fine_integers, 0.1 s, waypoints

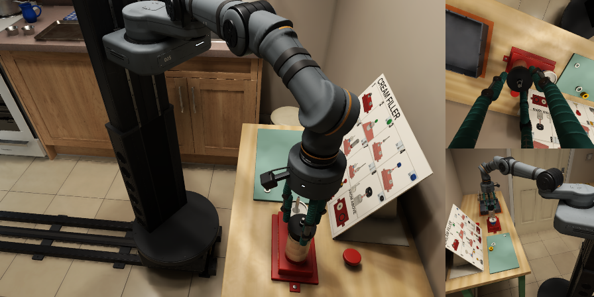R 702 -148 1024, 0 0 -100, -99 -10 0, 59. Base. Camera 863 -567 1615, -51 55 -66, 75 66 -2
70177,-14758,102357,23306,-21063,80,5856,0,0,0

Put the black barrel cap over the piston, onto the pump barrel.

70252,-14834,100722,23320,-21076,114,5335,-12,-21,1
